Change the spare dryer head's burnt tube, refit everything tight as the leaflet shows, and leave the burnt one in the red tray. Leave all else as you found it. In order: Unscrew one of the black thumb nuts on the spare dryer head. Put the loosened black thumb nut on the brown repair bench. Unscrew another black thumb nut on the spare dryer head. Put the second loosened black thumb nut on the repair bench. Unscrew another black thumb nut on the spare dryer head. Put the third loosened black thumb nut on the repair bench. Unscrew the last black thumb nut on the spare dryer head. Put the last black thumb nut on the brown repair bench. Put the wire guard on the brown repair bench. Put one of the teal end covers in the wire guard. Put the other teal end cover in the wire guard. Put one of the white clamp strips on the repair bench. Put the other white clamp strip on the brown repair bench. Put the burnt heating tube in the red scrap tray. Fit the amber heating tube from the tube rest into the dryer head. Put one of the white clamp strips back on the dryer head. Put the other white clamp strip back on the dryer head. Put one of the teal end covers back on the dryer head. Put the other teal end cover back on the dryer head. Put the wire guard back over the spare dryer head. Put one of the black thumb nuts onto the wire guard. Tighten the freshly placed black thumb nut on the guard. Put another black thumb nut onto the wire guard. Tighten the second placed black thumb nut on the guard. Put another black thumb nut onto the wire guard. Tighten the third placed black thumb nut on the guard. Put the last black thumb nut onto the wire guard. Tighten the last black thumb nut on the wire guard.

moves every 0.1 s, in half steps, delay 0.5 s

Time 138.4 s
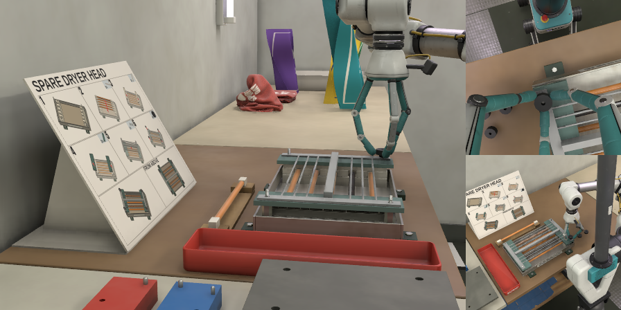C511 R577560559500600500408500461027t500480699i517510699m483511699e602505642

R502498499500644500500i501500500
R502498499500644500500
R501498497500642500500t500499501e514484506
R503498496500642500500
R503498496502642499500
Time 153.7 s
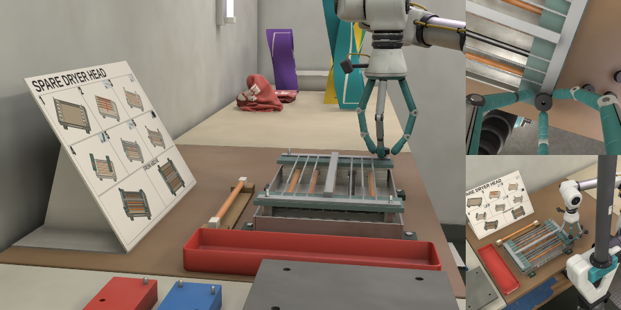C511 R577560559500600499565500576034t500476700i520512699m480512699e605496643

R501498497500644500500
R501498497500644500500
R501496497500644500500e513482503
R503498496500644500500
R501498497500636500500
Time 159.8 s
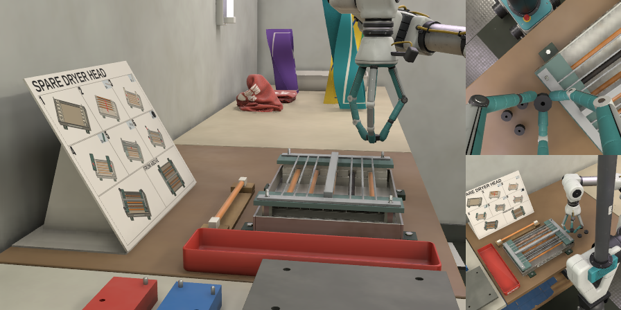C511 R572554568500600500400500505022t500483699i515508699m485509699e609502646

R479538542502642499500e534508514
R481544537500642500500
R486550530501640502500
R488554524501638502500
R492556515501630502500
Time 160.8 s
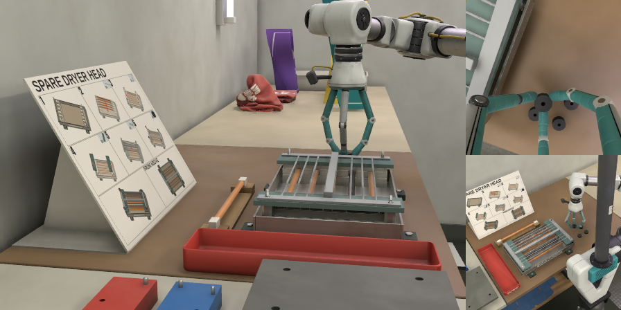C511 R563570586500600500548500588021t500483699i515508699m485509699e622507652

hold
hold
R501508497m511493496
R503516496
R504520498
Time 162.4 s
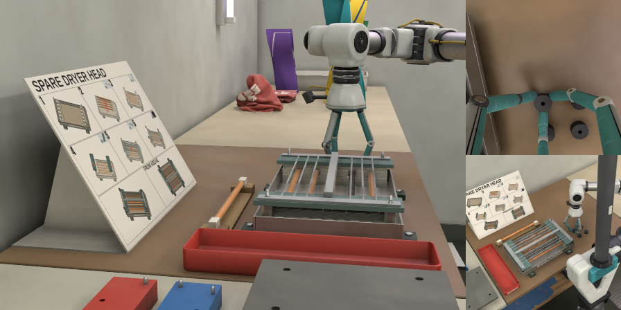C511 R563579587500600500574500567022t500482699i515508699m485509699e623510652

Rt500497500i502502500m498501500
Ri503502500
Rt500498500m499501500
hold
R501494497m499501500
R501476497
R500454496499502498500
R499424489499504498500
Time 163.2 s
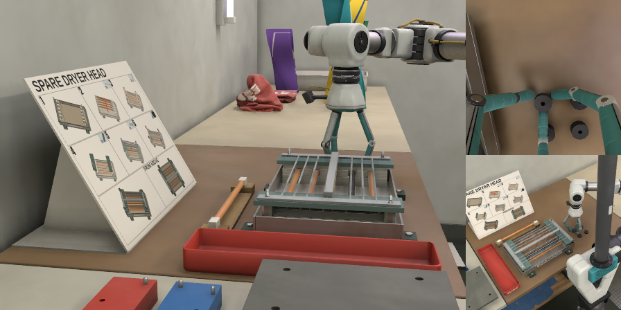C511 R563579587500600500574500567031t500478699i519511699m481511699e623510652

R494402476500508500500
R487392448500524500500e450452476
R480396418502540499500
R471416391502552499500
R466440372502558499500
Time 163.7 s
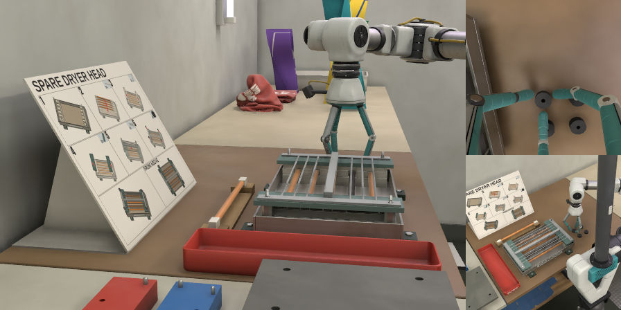C511 R562573587500600499575500567033t500477699i520511699m480512699e622508652

R462462360500560500500
R462474355500560500500
R462482355500560500500e395466405
R464484355500560500500
R465488361498558501500
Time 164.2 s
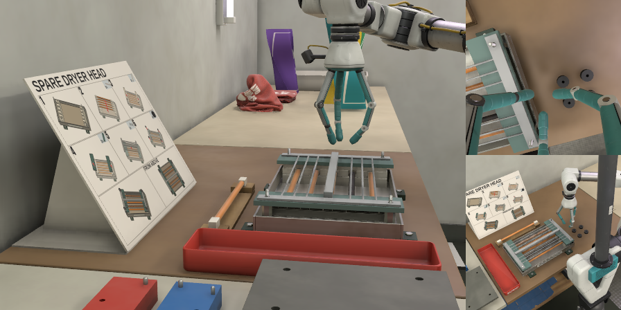C511 R558554570500600500590500544034t500477699i520511699m480512699e605498643

R466492369499554503500
R472500388499544503500
R479508414501534502500
R489508447
R495506473498510501500
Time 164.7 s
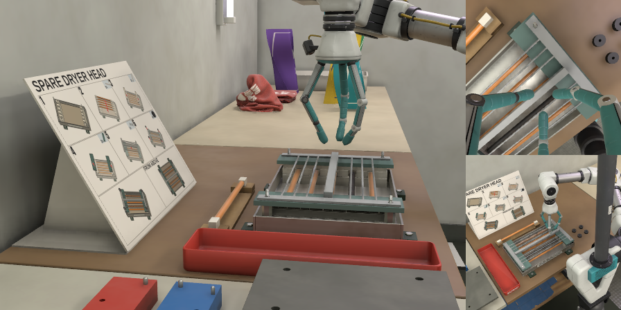C511 R550550541501600500600499502034t500477699i520511699m480512699e582490622

hold
R501498497
hold
hold
Rt500505501i506504501m493504501
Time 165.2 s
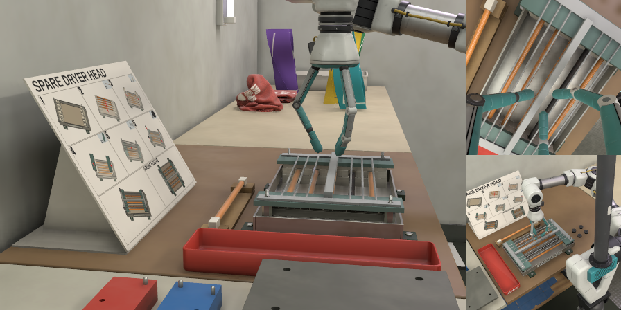C511 R545552524500600500598500480034t500477699i520511699m480512699e573488608

hold
Rt500505500i506504500m493504500
Ri506503500m494503500
Ri506503500m494503500
Ri506503500m495503500
hold
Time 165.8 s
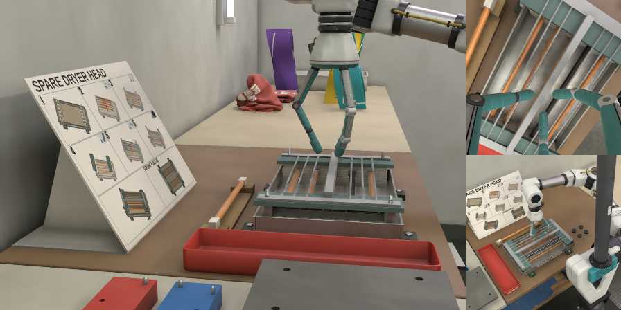C511 R545551524500600499598500479036t500479700i523513700m477513699e573489608

hold
hold
R501516497
R501532497
R501542497
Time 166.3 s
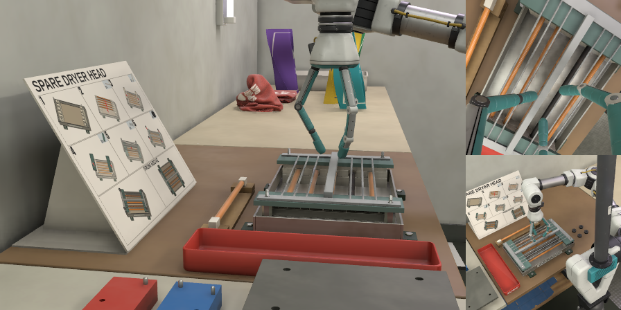C511 R545551524500600499598500479048t500483699i532518700m468518700e573489608

R503538496
R503534496
R503530496
R501520497
R501510497
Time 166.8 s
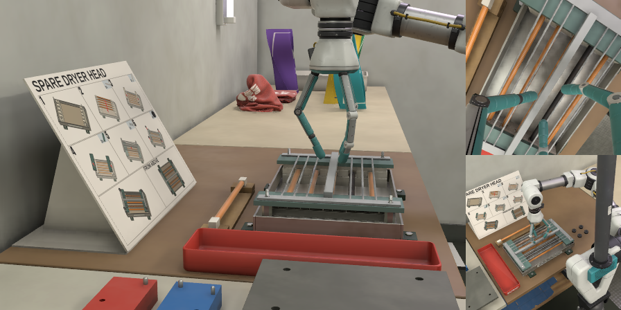C511 R545556524500600500598500479049t500483699i533519700m467519699e573491608

hold
hold
hold
Rt500506500i492495500m508496500
Rt500512496
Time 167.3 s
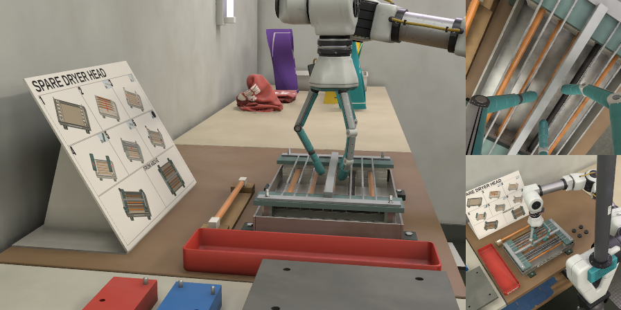C511 R545562524500600499598500479049t500483699i533519700m467519699e572494609

Rt500512496i492495500m508496500
Rt500512496i496498500m504497500
Rt500512496i495497499m503497500
Ri494496499m504496500
Rt500511495i492494498m506494499
Ri492492498m507492499
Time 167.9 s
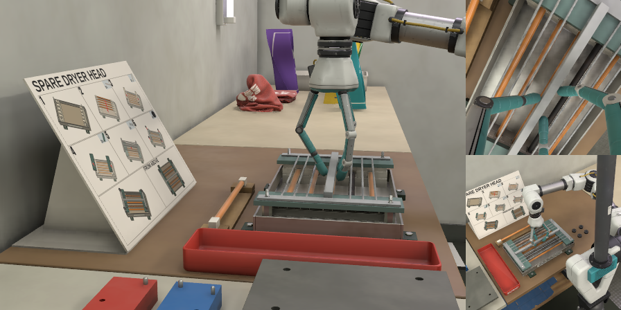C511 R545562524500600499598500479033t500491697i526515700m474515700e572494609

Ri493490497m507490498
Ri494489497m507489497
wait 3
R501490497
R501484497
R501474497
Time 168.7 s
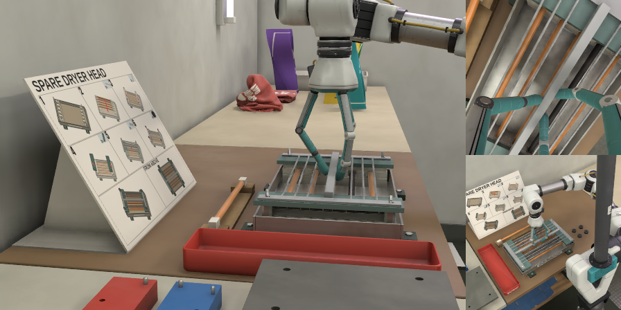C511 R545562524500600499598500479027t500491697i522513699m478513700e572494609

R501466497
R503460496
R504460498
R504470498
hold
R501490497
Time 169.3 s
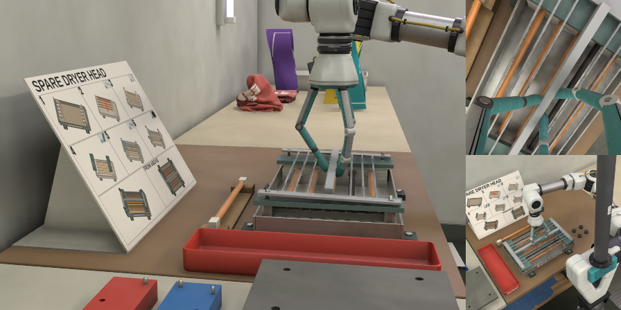C511 R545559524500600499598500479027t500491697i522513699m478513700e572492608

hold
hold
hold
R506496524502490499500
R512496554502476499500e531506552
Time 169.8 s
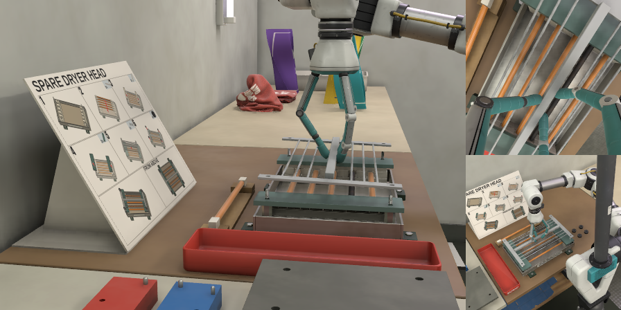C511 R545554524500600499598500479027t500491697i522513699m478513700e573490608

R521496597500462500500e555508582
R526496626500450500500
R529496645502442499500
R531496653502438499500
R530496655502438499500
R530494655502438499500
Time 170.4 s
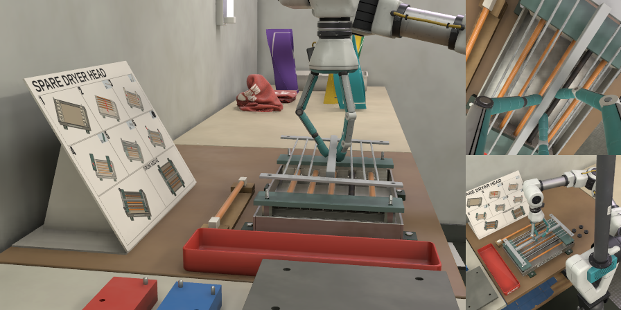C511 R546554529500600500599500487027t500491697i522513699m478513700e577491615

R529494654502438499500
R531494653504436498500e625520577
R531494653504436498500
R532494654504436498500
R530494655502436499500
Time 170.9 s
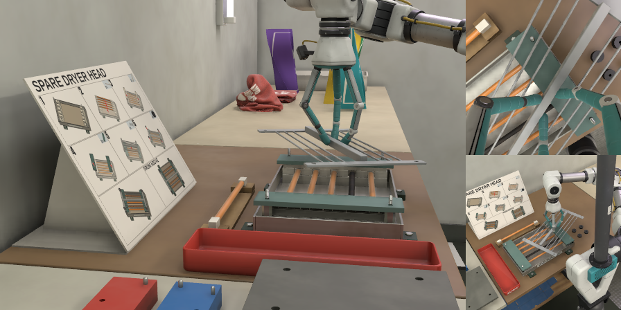C511 R551554560500600500596500528027t500491697i522513699m478513700e598496638

R530496655502436499500
R531500653502438499500
R528506647504440498500
R525526633504442498500
R524548616504446498500
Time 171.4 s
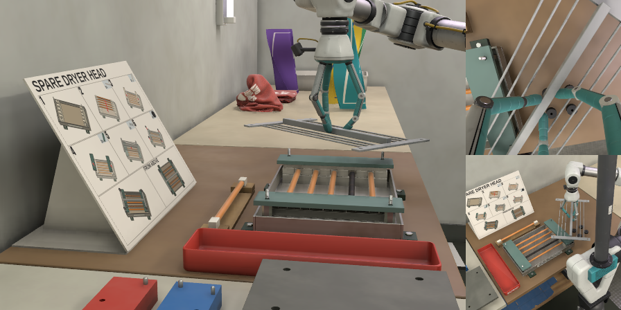C511 R557553593501600501574499568027t500491697i522513699m478513700e623501652

R520570587502456499500
R513584561502468499500
R508586534502480499500e533514503
R505576518
R504550507
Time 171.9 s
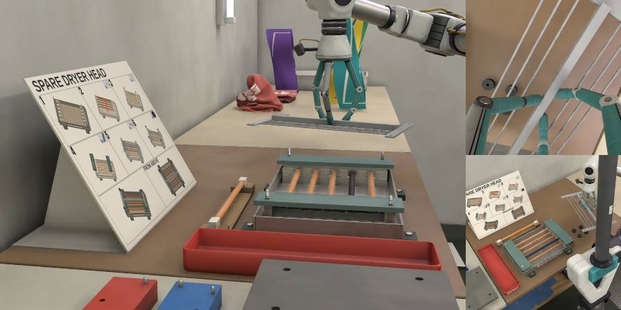C511 R562556625501600502538498592027t500491697i522513699m478513700e642505657

hold
hold
hold
hold
R500506496
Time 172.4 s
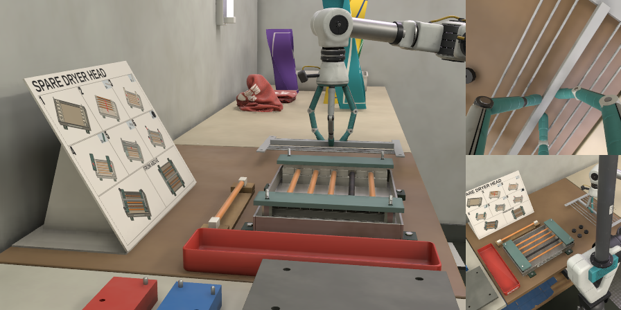C511 R564573636502600503520497598027t500491697i522513699m478513700e649509657

R500514496
R503518496
R503516496503500501500
hold
R501502497
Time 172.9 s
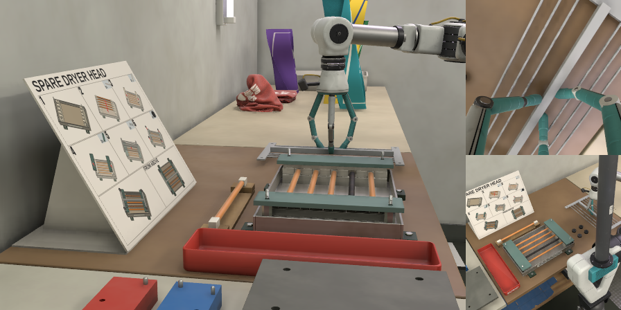C511 R564576636501600503520497598027t500491697i522513699m478513700e649509657

hold
hold
Rt500494500i508505500m492505500
Rt500495499
Rt500495499i508505500m492505500
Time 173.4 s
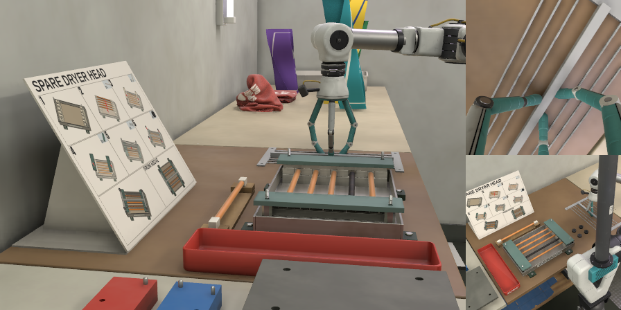C511 R564579636501600504520496598027t500491697i522513699m478513700e649510657

R501498497t500496500i509505500m491505500
Rt500497502i505502500m496502500
Ri503501500
Rt500499502i500499500m501499500
Ri499499500m502498500
Rt500500501m503498500
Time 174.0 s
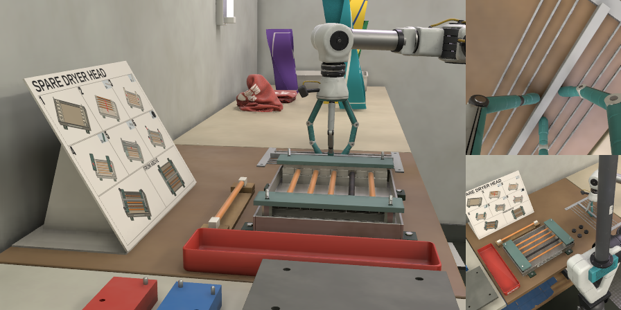C511 R564579636501600504520496598043t500486696i529518699m470518700e649510657

Rt500499502m502499500
Rm500501500
Rt500498502m499501500
Rt500497501
Rt500496501
R501488497t500481499i495497500m504497500
R503466496t500472499i500500501m499500500
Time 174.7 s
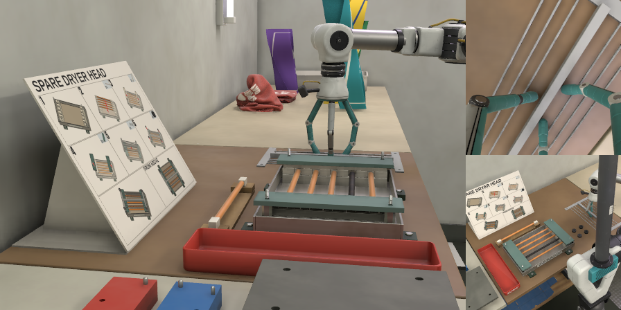C511 R564579636501600504520496598048t500484699i533519699m468518700e649510657

R501434488500500500500t500470498i506503500m494503500
R500400478t500481500i512507500m488507500
R495386451i512507500m488507500
R488392414498500501500t500498501
R483414383e433474492
R479442358497500499500e419476487
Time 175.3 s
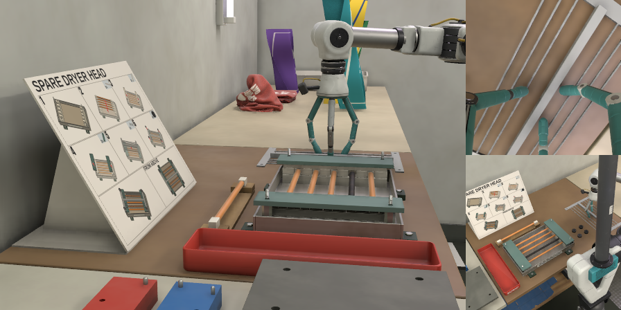C511 R564575636501600504520496598066t500457699i532519700m467519700e649509657

R480466346e407476480
R479480340497500499500
R478488338
R478490338496500500500
R480492342e390484453
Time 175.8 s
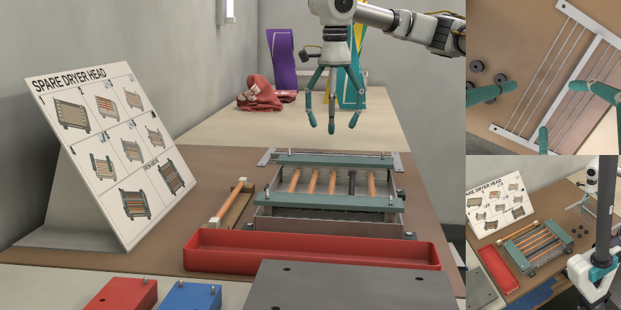C511 R561556618500600503520497598090t500448699i544526700m456526700e638504656

R480494346496500502500e395484448
R483500362e406486447
R487510387e425494455
R491512421
R496510457
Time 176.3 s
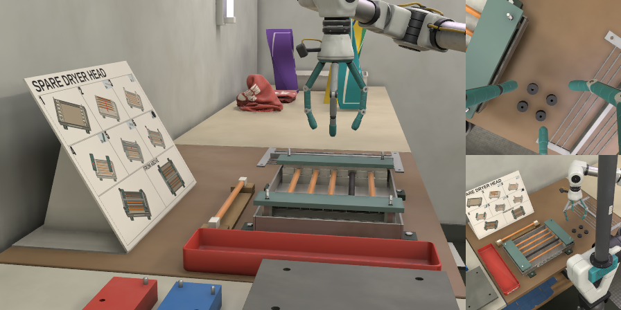C511 R557553585501600501520499598090t500448699i544526700m456526700e614500648

R499504480
hold
R503498496498500501500
hold
R502500499
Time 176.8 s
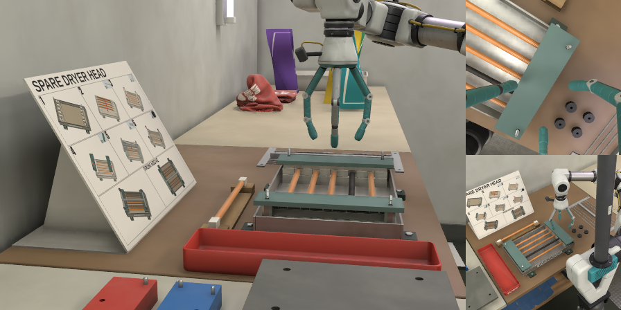C511 R554555564500600501520499598090t500448699i544526700m456526700e598497638

R502514499
R501530497
R501538497
R501538497
R503534496
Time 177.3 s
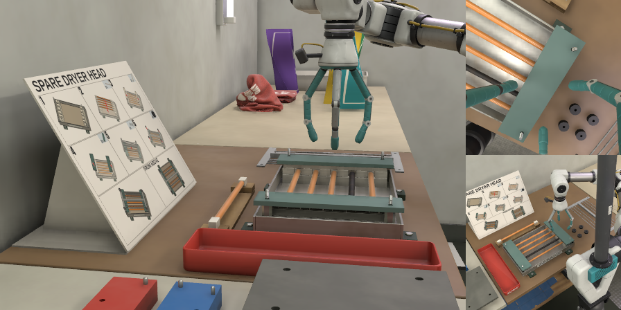C511 R554555563500600500521500598090t500448699i544526700m456526700e598498638

R503530496
R502518499
hold
hold
hold
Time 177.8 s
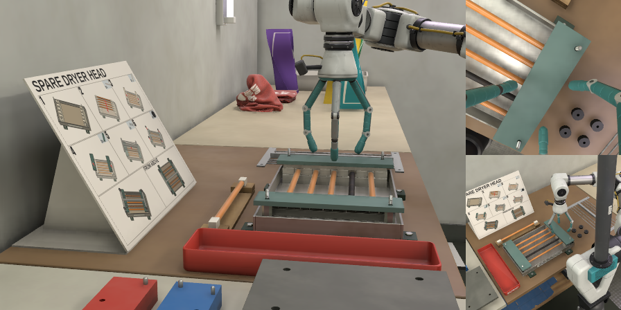C511 R554562563500600500521500598090t500448699i544526700m456526700e598501639

Rt500503500i498499500m502499500
Rt500508500i493496500m507496500
Rt500501500i499499500m501499500
Rt500505499i493496499m507496499
Rt500509499i489494498m511494498
Rt500514499i484491498m516491498
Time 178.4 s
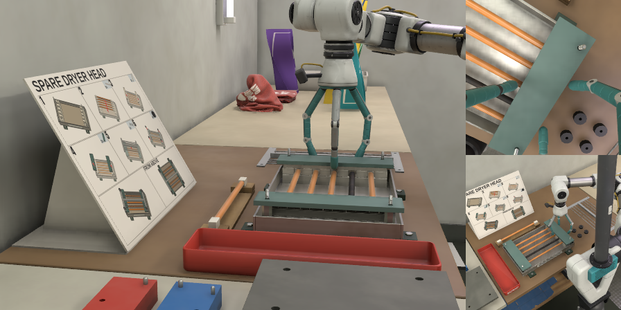C511 R554565563500600500521500598089t500449700i544526700m456525700e598502639

Rt500512499i489492499m511492499
R501498497t500516498i491491499m509491499
Rt500515498i494490499m506490499
Rt500514498i495490498
Ri495489498m505489498
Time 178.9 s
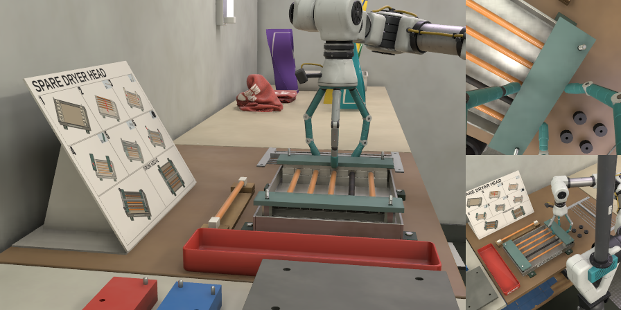C511 R554565563500600500521500598070t500455699i533521699m467522699e598502639

hold
Ri496489498m504489498
hold
R503494496i497489499m503489499
R503484496
R501472497
R501460497i498489499m503489499
R501454497
R503446501
R505440513
R510446551
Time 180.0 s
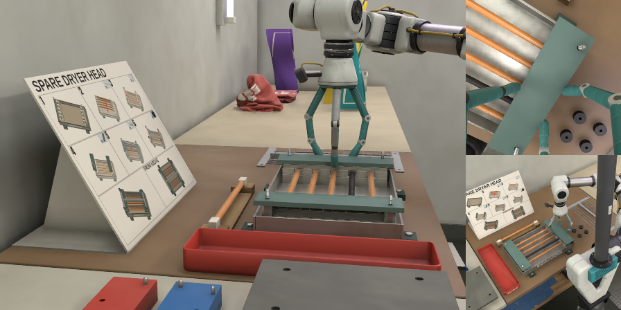C511 R554563563500600500521500598068t500454699i531520699m468520699e598502639

R515458591e582492550
R524484625
R526510639
R527528646
R526536646
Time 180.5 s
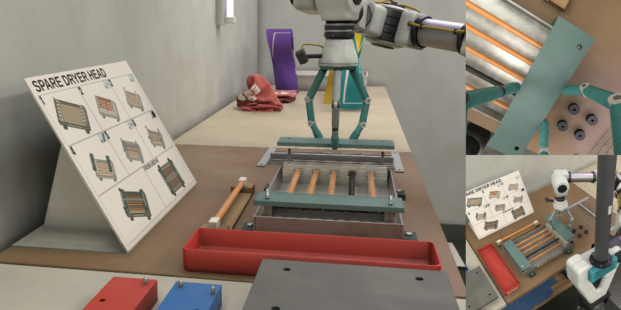C511 R554553566500600500520500598068t500454699i532519699m468520699e600498640

R526538646
R527540646
R527540646
R527540646
R526540646
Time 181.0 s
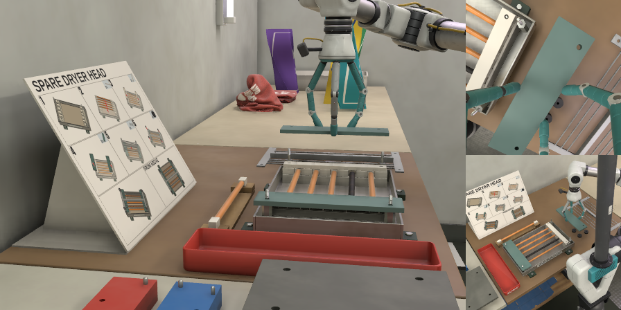C511 R558555594500600499520501598068t500454699i532519699m468520699e623502652

R526540644
R526540637
R525540627
R521540606
R516538579
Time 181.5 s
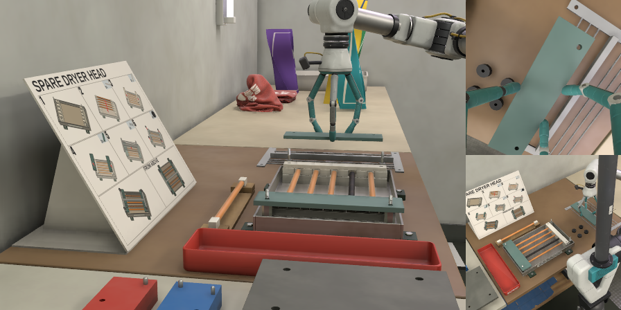C511 R563564625500600499520501598068t500454699i532519699m468520699e645507657

R509526547
R505512522500502500500
hold
hold
hold
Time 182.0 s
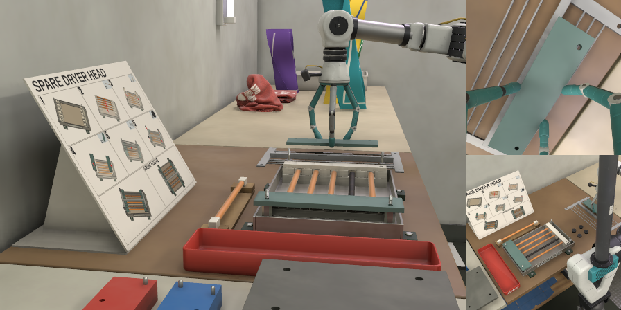C511 R567573651500600499520501598068t500454699i532519699m468520699e656510658

R504496495501500502500
R504500495
R504508495
R503516496
R501518497
R501514497
